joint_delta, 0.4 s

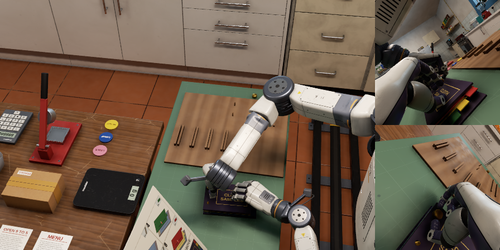R joints 75 31 -98 94 50 -103 137, 551 -204 26, 0 0 -100, 33 -94 0, 14, tips 17 27 107, 18 66 108, 6 45 63, -10 43 56, -22 42 51. L joints 17 4 -72 102 -52 -53 67, 444 -179 49, 63 -31 -71, -64 31 -70, 14, tips 16 -33 124, 21 -62 126, 4 -62 125, -12 -63 122, -28 -65 109. Torso joints 688. Base. Camera 378 761 1304, 17 -69 -71, -98 -20 -4

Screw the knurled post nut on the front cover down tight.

R549619412630367768181501t500500500i499501500m500499509r500499505l501497505 L500500500484497504508526t498525502i500500500m500500500r500499500 B500500500
